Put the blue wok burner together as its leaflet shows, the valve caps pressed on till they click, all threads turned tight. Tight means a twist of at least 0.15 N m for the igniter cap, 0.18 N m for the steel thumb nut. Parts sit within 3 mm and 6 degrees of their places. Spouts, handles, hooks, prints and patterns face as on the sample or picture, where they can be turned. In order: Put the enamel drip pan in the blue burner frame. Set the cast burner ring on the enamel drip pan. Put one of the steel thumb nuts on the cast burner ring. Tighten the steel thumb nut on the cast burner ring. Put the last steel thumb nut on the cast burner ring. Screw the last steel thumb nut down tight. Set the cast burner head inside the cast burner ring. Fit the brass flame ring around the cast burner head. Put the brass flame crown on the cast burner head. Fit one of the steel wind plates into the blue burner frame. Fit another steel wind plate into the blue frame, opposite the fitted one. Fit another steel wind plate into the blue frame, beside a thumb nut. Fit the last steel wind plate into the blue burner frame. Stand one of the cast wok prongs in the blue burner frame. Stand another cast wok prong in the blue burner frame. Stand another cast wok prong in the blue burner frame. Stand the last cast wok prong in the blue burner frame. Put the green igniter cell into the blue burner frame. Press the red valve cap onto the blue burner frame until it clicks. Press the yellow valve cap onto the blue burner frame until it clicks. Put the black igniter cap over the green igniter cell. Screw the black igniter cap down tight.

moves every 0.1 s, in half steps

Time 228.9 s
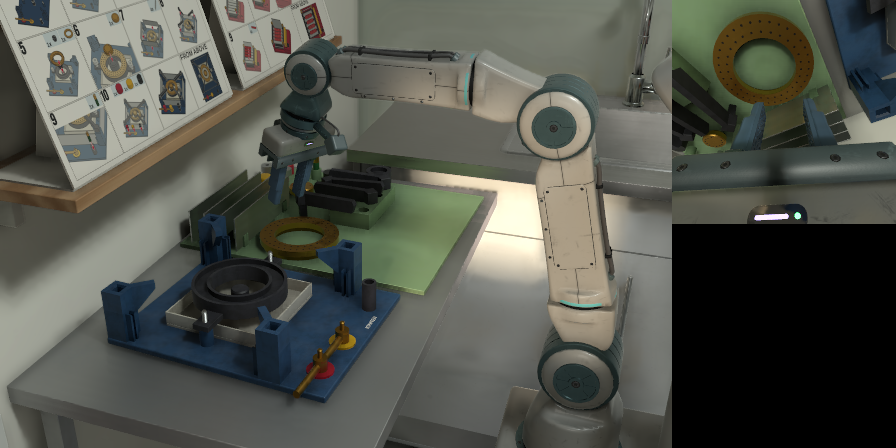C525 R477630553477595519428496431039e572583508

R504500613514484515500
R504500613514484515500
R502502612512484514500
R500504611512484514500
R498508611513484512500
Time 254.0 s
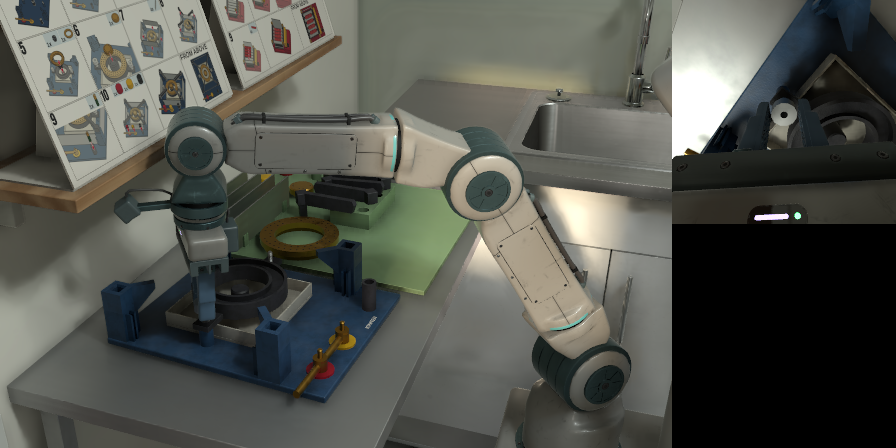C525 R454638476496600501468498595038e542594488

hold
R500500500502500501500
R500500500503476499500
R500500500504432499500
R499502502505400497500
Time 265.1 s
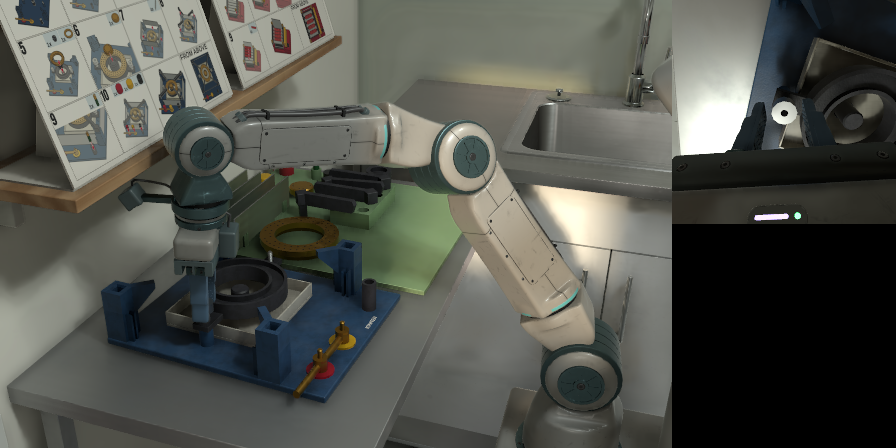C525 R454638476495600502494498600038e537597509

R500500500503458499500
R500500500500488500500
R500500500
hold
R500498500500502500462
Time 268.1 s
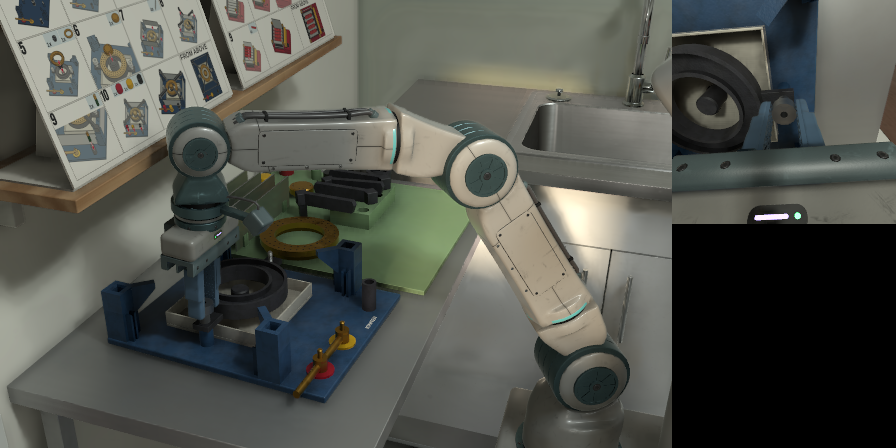C525 R454638476495600502451499413025e542594495

R500498500493590502500
R499498502497548501500
hold
R500498500497506501500
R499498502
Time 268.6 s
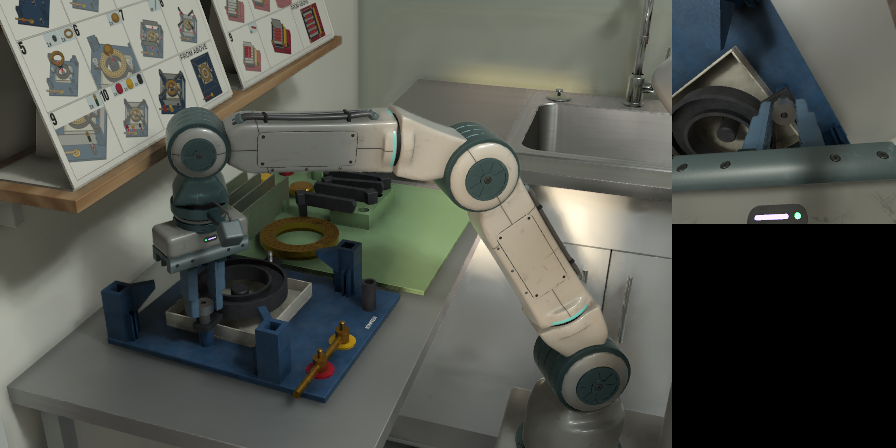C525 R454638476496600502421498439024e542594494

hold
R499498502497520501500
R499498502495554503500
R502498501494560505500
R500498500495536503500
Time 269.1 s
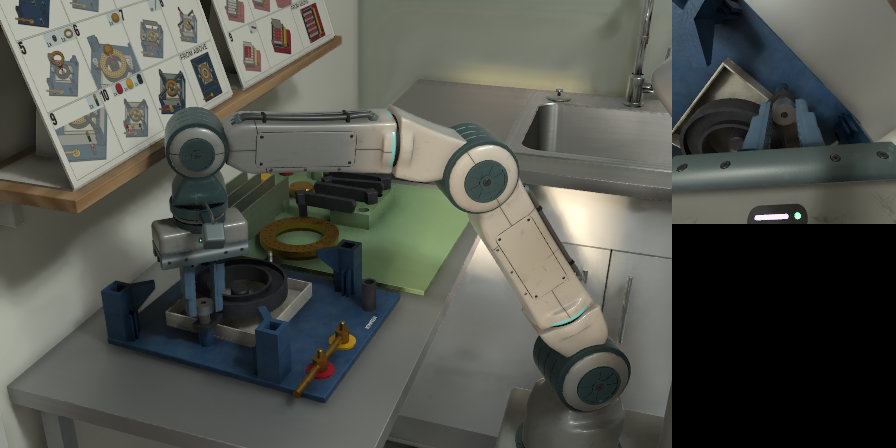C525 R454638476496600502408497461024e542594493

hold
hold
R501498503499508504515
hold
R500498500
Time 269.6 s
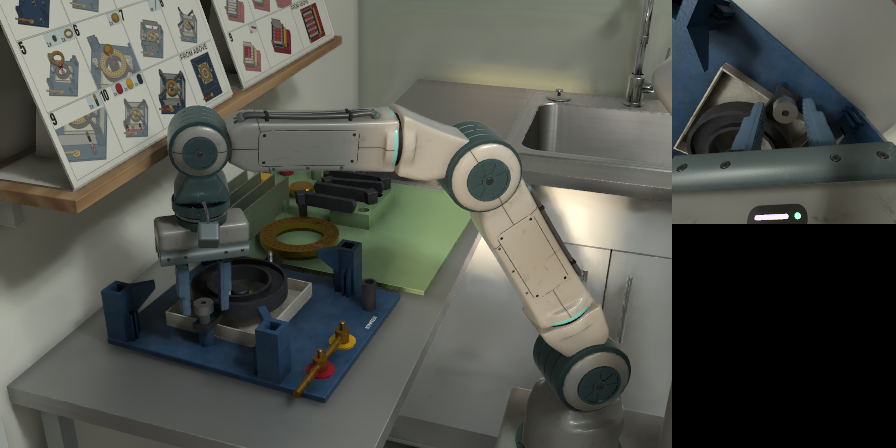C525 R454638476495600502406496467039e542594493

hold
hold
hold
R502482501498498499500
R503466503498496499500
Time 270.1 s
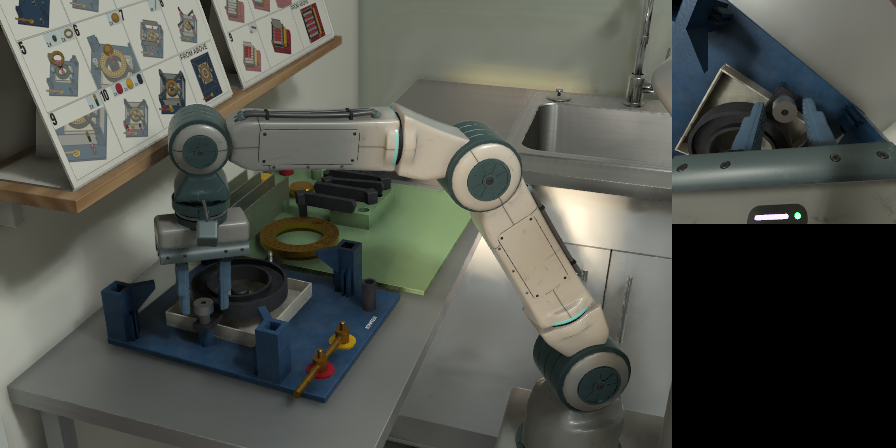C525 R454636476495600501405496468039e542594493

R509468511497486501500
R514480517496474501496
R519484525496466501500
R521488528496464501500
R523488533496464501500
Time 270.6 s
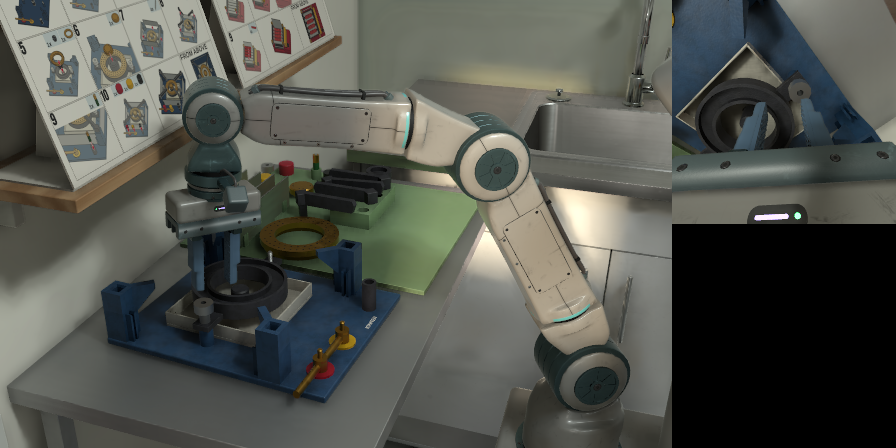C525 R458630481495600496416493447035e546591497

R525490535496462499500
R525490539496462499500
R525492539498464499500
R525492541501464498500
R526494544501462496500
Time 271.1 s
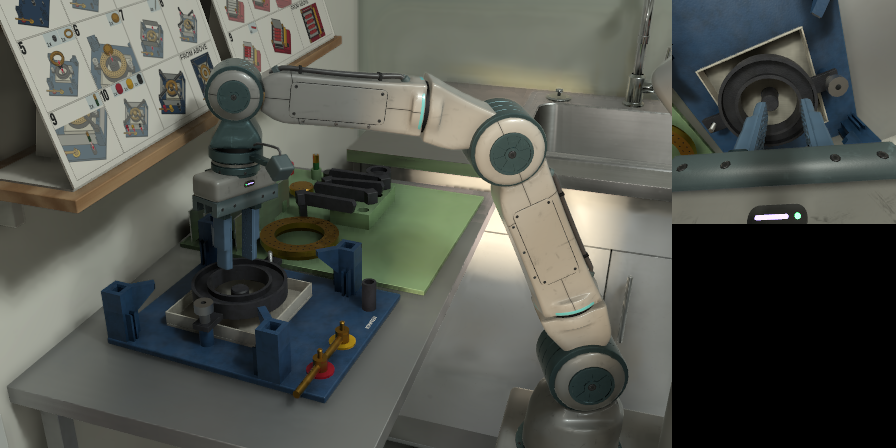C525 R465628491497600492439492421035e552588501

R525496548501464496500
R527496548503464497500
R525496548503464497500
R524496550504464495500
R525496552506464494500
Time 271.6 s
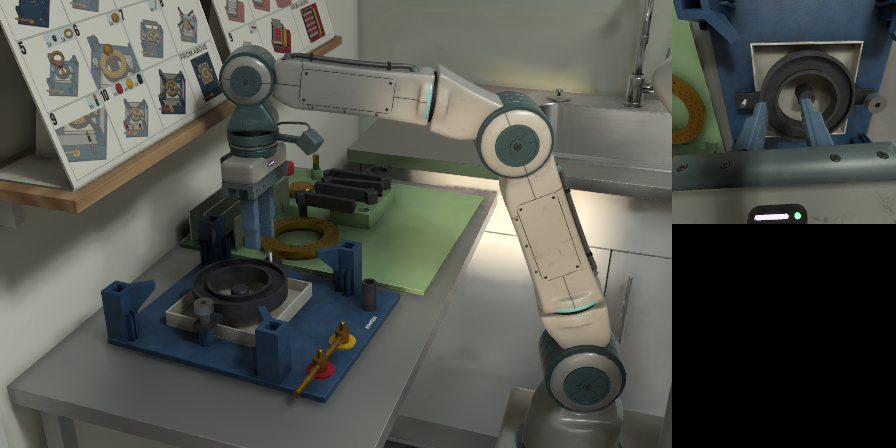C525 R471627505503600494469495405035e556587505

R525498552508464494500
R525498552508464494500
R523498553508464494500
R522498555511464493500
R522498555511464491500
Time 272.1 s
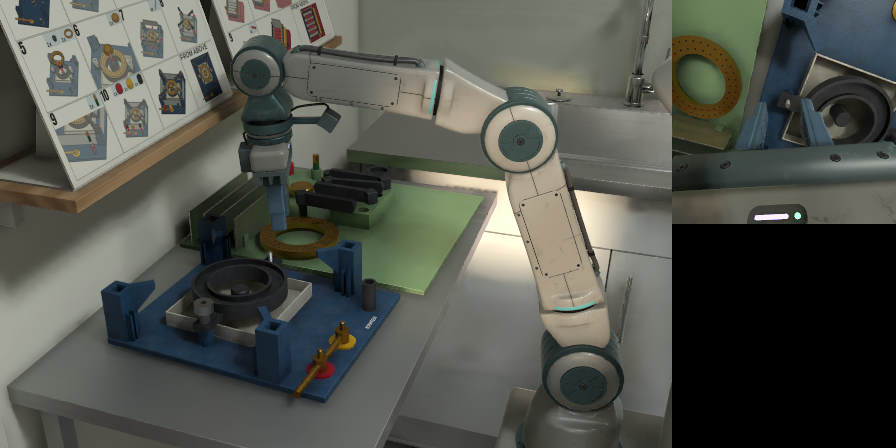C525 R478626519509600503502503400035e558586507

R522500557511466491500
R519500559513466493500
R517500558513466492500
R515500557513468492500
R513500550513472492500
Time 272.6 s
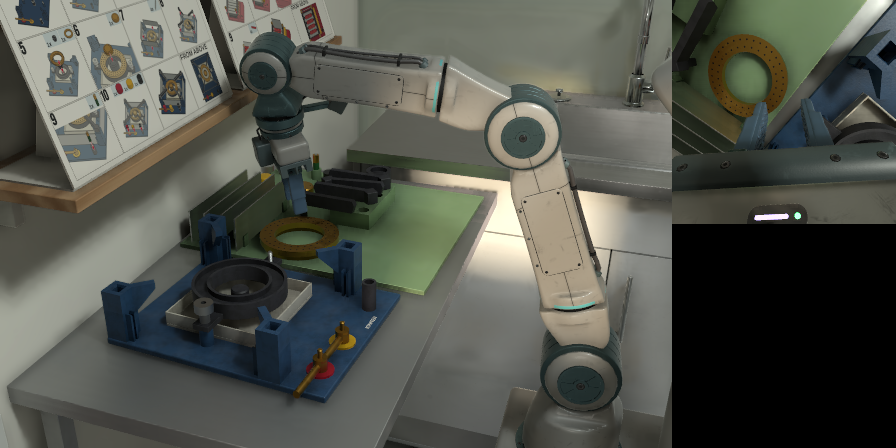C525 R482626535513598518534512407035e560586509

R511498539510480495500
R503500522505488497500
R501500509503496499500
R500500500
hold
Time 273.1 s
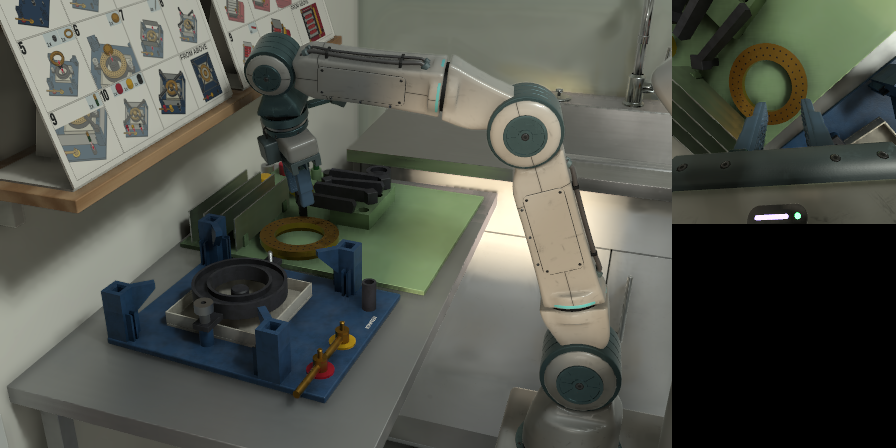C525 R484626540513596524544516412035e561586509

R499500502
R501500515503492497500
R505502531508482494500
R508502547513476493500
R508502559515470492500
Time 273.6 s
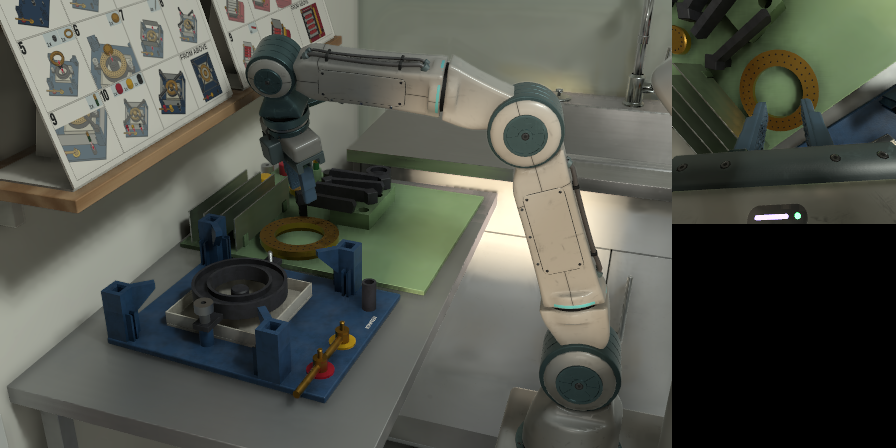C525 R484626546513594530554519418035e562586509

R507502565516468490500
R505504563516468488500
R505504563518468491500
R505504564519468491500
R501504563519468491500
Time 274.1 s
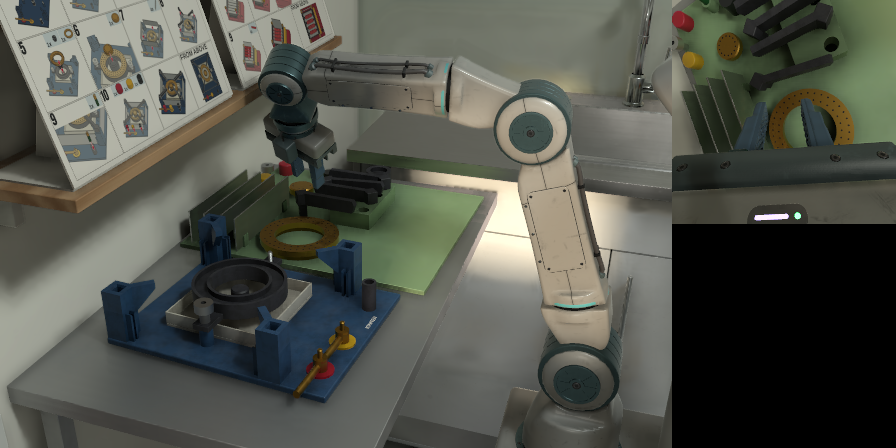C525 R486628564509587548577524441035e565585510

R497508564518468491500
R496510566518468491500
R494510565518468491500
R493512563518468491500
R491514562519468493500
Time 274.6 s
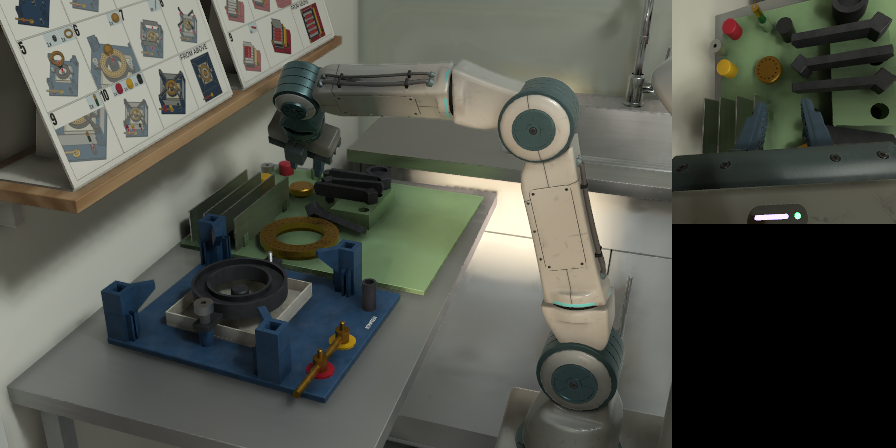C525 R484631581500578563593524471035e566584511

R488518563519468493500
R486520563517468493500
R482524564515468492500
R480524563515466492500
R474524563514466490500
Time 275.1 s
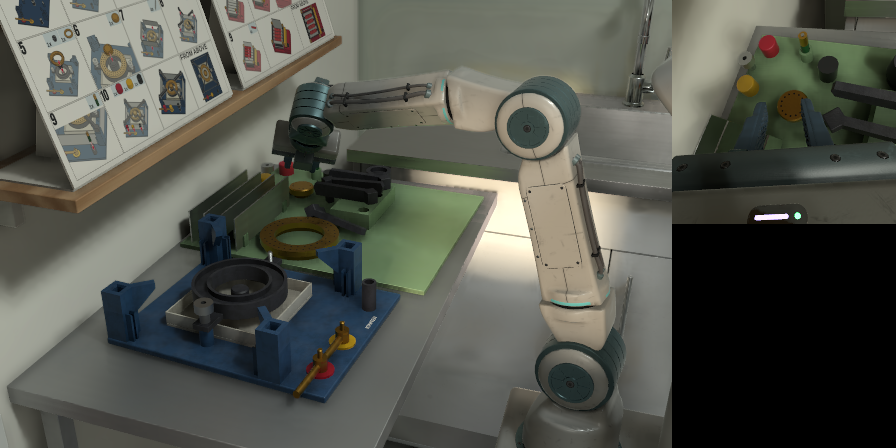C525 R480636598484568571598519504035e566585514

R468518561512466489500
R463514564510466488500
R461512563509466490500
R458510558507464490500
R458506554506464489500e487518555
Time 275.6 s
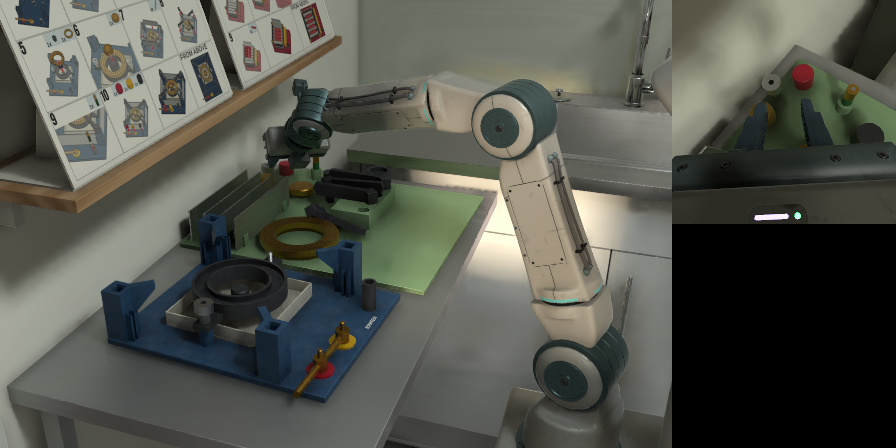C525 R470641615467564569593507537035e560589524

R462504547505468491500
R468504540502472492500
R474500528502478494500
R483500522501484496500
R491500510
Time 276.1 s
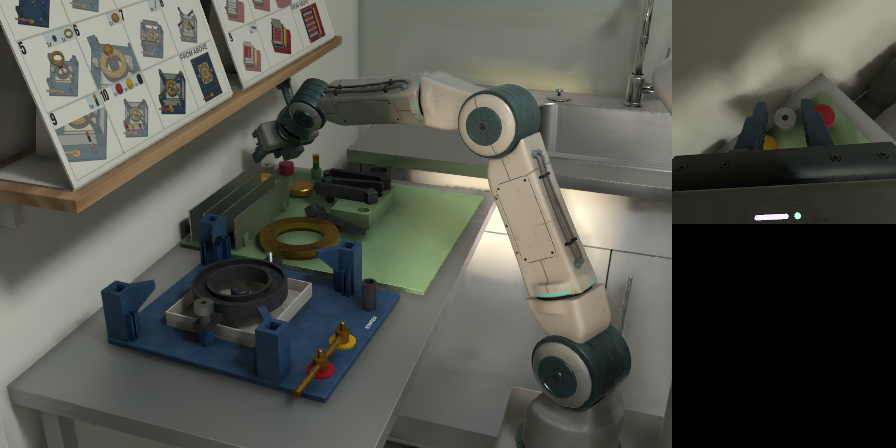C525 R462641625456565562582500558035e558593536

hold
hold
hold
R500510500
R500522500499500502500
